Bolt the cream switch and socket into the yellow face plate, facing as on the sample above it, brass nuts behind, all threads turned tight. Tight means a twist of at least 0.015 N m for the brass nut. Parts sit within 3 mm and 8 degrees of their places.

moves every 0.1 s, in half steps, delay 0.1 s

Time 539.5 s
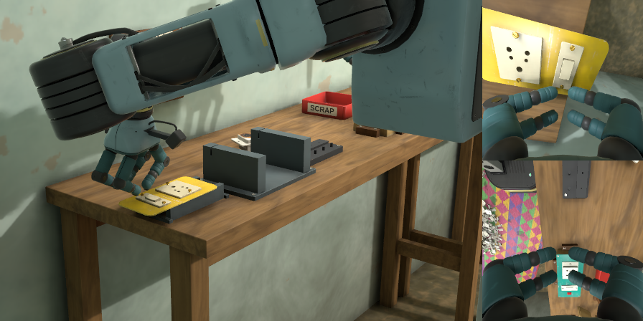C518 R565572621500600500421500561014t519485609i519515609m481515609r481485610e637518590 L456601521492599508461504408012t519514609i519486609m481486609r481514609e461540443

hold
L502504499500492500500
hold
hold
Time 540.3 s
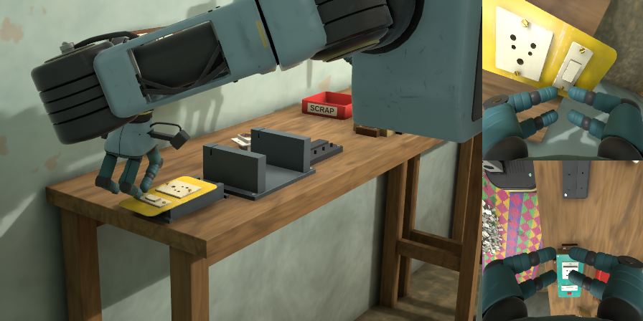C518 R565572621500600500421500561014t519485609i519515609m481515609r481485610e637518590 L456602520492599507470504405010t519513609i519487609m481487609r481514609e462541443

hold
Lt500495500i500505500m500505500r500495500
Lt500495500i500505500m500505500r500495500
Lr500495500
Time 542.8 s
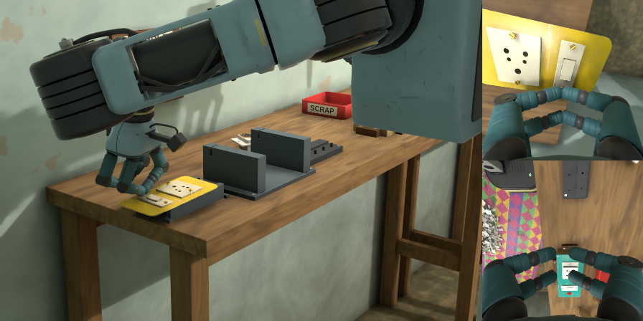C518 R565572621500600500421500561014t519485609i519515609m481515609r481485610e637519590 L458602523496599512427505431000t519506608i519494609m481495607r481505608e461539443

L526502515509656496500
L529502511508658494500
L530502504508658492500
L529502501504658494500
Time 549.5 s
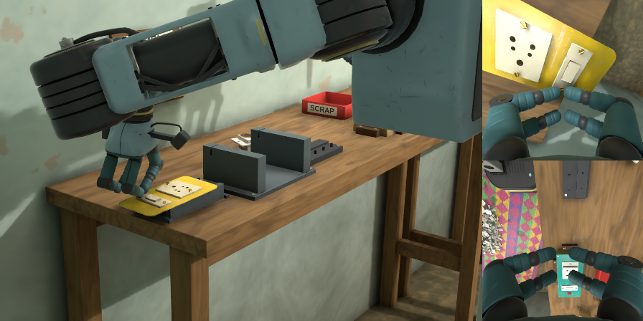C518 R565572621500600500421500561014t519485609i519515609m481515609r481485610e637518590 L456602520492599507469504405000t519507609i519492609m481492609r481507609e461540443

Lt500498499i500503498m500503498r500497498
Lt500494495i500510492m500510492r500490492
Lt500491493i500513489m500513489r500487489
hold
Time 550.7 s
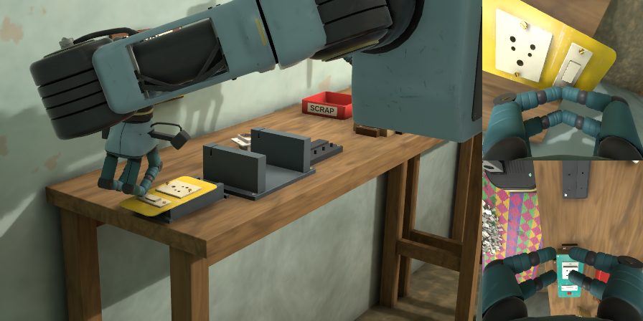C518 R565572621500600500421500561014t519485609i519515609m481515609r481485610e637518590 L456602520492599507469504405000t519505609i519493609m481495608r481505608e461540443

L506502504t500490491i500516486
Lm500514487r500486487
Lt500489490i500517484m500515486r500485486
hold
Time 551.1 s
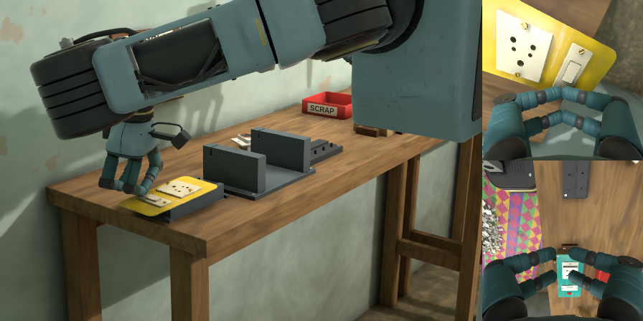C518 R565572621500600500421500561014t519485609i519515609m481515609r481485610e637518590 L456602520492599507469504405000t519505609i519493609m481495608r481505608e461540444

hold
L508504509501526502500
L511504515501554502500
L514502518503576503500
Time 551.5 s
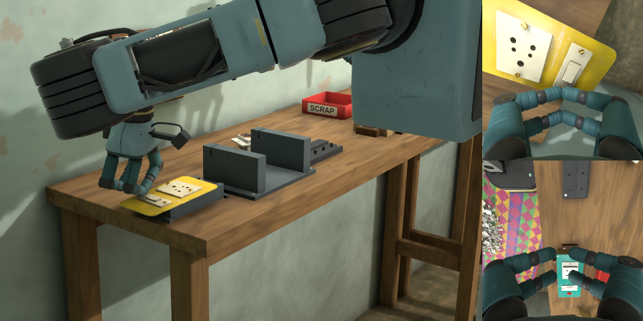C518 R565572621500600500421500561014t519485609i519515609m481515609r481485610e637518590 L457602521492599508459504409000t519505608i519493609m481495608r481505608e461540444

L514502518503584503500
L516502517503586503500
L517502514503582503500e495488478
L514502511503560501500
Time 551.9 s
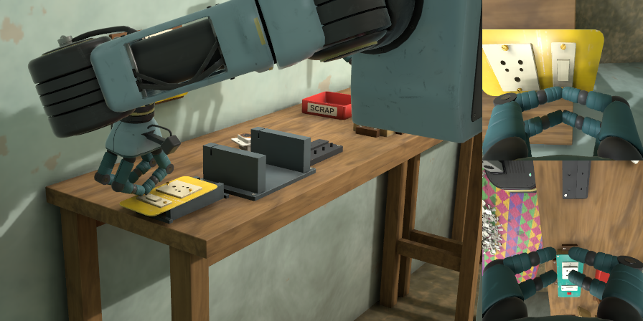C518 R565572621500600500421500561014t519485609i519515609m481515609r481485610e637518590 L458602523496599512422504437000t519506608i519494609m481495608r481505608e461539444

L512504508503536501500
hold
L507504506500506500500
hold
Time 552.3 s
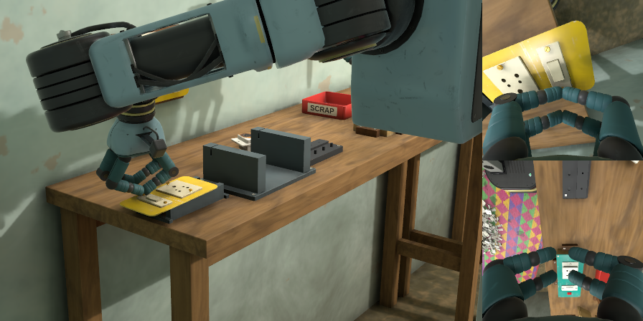C518 R565572621500600500421500561014t519485609i519515609m481515609r481485610e637519590 L459602523498599514413505450000t519506608i519494609m481495608r481505608e461538443

hold
L514504507503544497500
L519502509506588493500
L525502507507626490500
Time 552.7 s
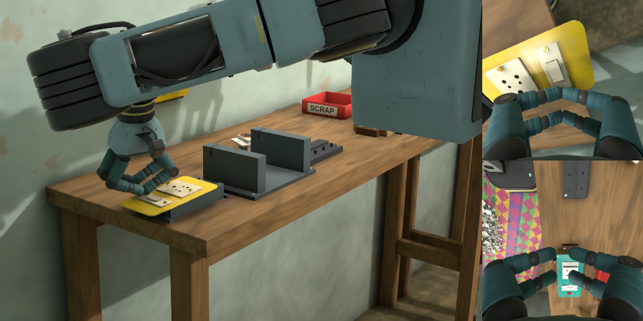C518 R565572621500600500421500561014t519485609i519515609m481515609r481485610e637519590 L460602524502599514406507467000t519506608i519494609m481495608r481505608e460538443

L529502502506644493500
L530502498505654496500
L529502492504656498500
L526502489505658502500
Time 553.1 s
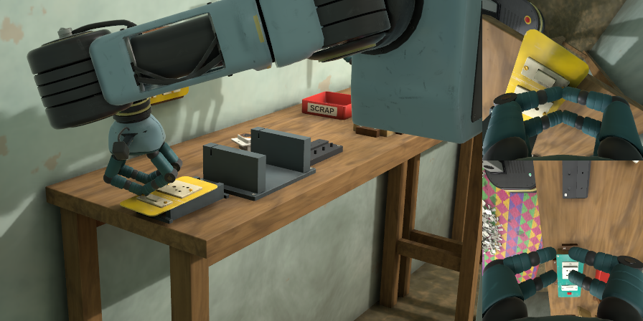C518 R565572621500600500421500561014t519485609i519515609m481515609r481485610e637519590 L464602523515598509412509546000t519506608i519494609m481495608r481505608e461537446

L522504486507656506500
L519504483510652509500
L514504483514646507500
L510504483516636506500
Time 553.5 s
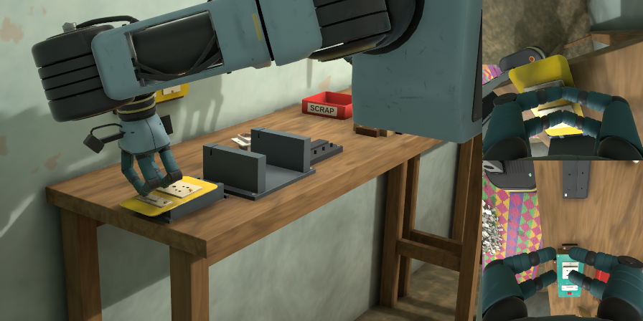C518 R565572621500600500421500561014t519485609i519515609m481515609r481485610e637519590 L466602520515599500476503597000t519506608i519494609m481495608r481505608e460536447

L506504484515624504500e495488467
L503504488512614501500e494484472
L500504489507608501500e496488476
L499504492505604502500
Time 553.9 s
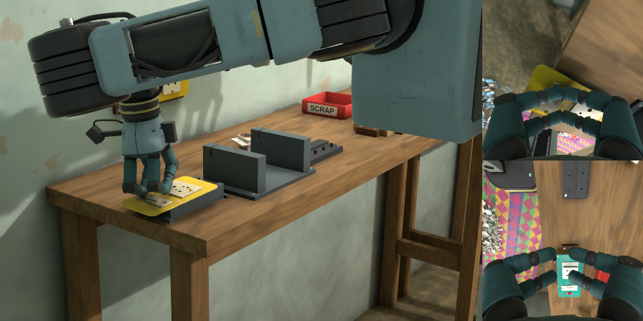C518 R565572621500600500421500561014t519485609i519515609m481515609r481485610e637518590 L466602517513599498540497592000t519506609i519493608m481495608r481505608e460534446

L497504493503600503500
L495504493503594501500
L496502495503584501500
L497502499502560499500
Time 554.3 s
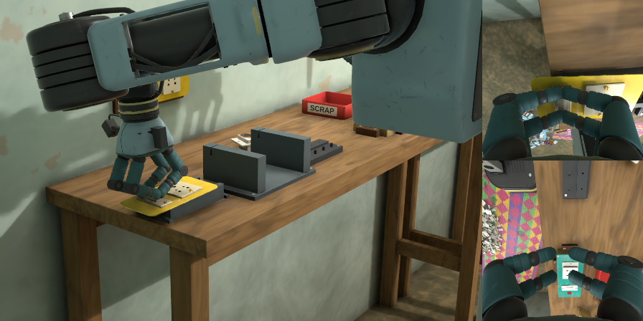C518 R565572621500600500421500561014t519485609i519515609m481515609r481485610e637518590 L465602515510599495580496560000t519505609i519493608m481495608r481505608e460533446

hold
L504502505500516500500
hold
hold
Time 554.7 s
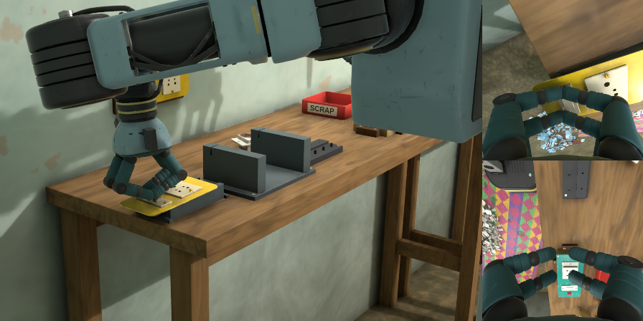C518 R565572621500600500421500561014t519485609i519515609m481515609r481485610e637518590 L464602514509599494588495548000t519505609i519493608m481495608r481505608e460533446

hold
hold
hold
L503502501
L499502498
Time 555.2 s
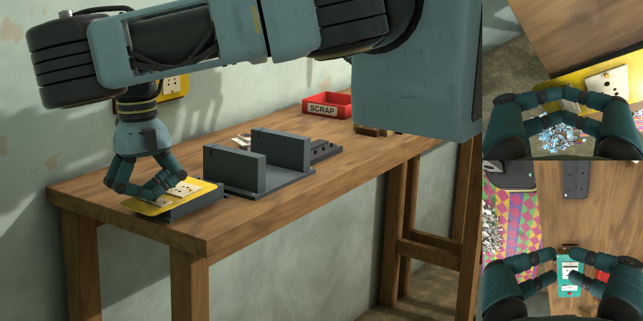C518 R565572621500600500421500561014t519485609i519515609m481515609r481485610e637518590 L464602514509599494588495548000t519505609i519493608m481495608r481505608e460533446

hold
hold
hold
hold
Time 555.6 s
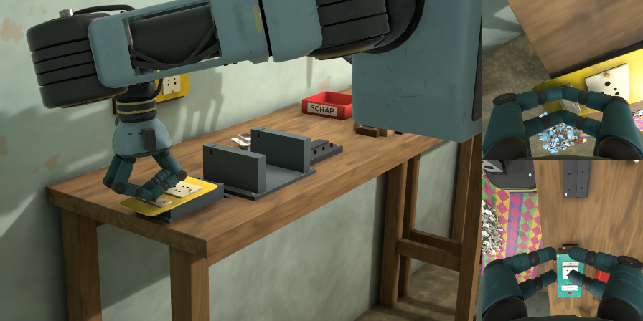C518 R565572621500600500421500561014t519485609i519515609m481515609r481485610e637518590 L464602514509599494588495547000t519505609i519493609m481495608r481505608e460533446

hold
hold
L502502499
hold
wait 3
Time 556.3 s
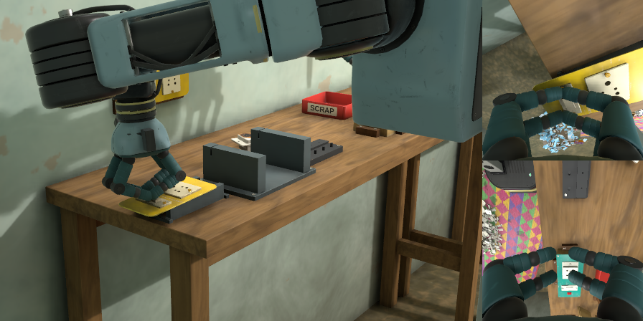C518 R565572621500600500421500561014t519485609i519515609m481515609r481485610e637518590 L463602514509599494588495547000t519505609i519493609m481495608r481505608e459533445

Lt500492494i500514489m500512490r500488490
Lt500497498i500505497m500504497r500496497
Lt500501500i500499500m500499500r500501500
Lt500503500i500496500m500497500r500503500
Lt500508500i500493500m500492500r500508500
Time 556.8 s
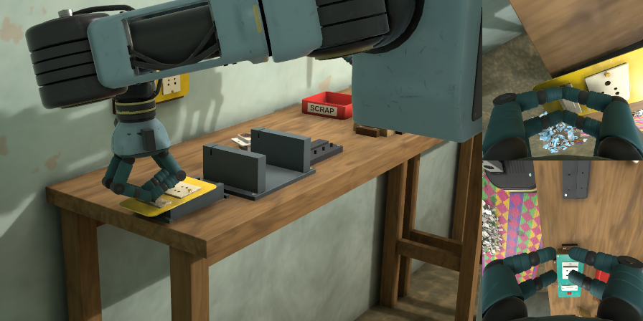C518 R565572621500600500421500561014t519485609i519515609m481515609r481485610e637518590 L463602514509599494588495547000t519506609i519492609m481493609r481507609e459533445

hold
Lt500507500
Lt500505501
L503500501500498500500t500504501
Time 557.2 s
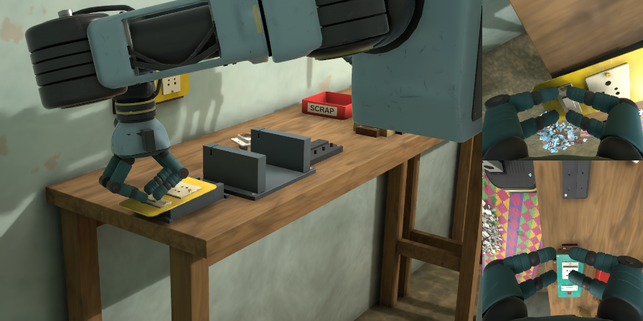C518 R565572621500600500421500561014t519485609i519515609m481515609r481485610e637518590 L463602514509599494588495547010t519514608i519487609m481487609r481513609e459533445

L505496502500486500500
L506490504498472501500
L506490504498474501500t500499500
Lt500498500
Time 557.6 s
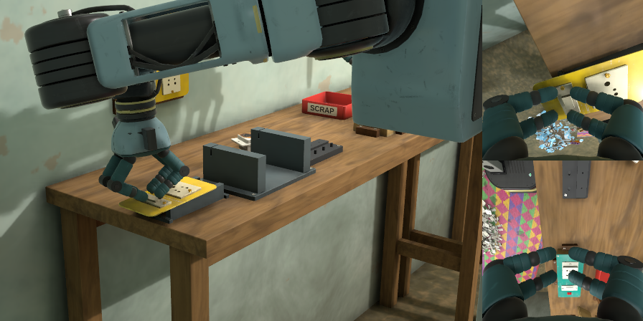C518 R565572621500600500421500561014t519485609i519515609m481515609r481485610e637518590 L464601514509599494584495555014t519517609i519486609m481486609r481514609e459533445

hold
hold
hold
hold
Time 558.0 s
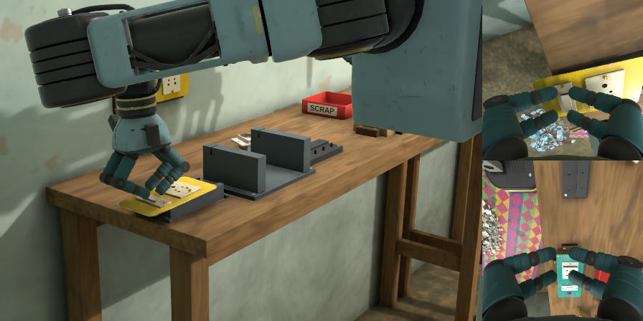C518 R565572621500600500421500561014t519485609i519515609m481515609r481485610e637518590 L464600514509599494581496558012t519515609i519486609m481486609r481514609e459533445

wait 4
L508500508497454499500
L512500512497408497500
L512500519495374498500
L511500519490362498500
